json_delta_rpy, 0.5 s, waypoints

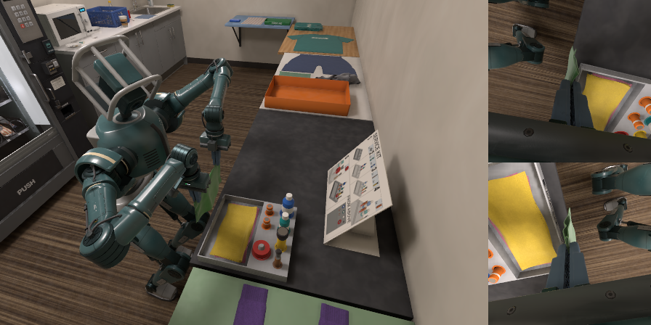R 340 -164 183, 0 12 -99, -100 2 0, 3. L 346 40 183, -1 -10 -99, 100 -2 0, 2. Base. Camera 656 -734 863, -19 75 -64, 97 23 -2

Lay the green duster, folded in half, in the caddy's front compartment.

{"right": {"position": {"x": -1.1, "y": -77.9, "z": -0.2}, "rotation": {"roll": -0.1, "pitch": 0.1, "yaw": 0.0}, "grip": 0.01}, "left": {"position": {"x": -1.2, "y": -78.3, "z": 0.2}, "rotation": {"roll": -0.1, "pitch": 0.0, "yaw": 0.0}, "grip": 0.00}, "base": {"forward": 0.0, "left": -0.1, "turn_left": 0.0}}
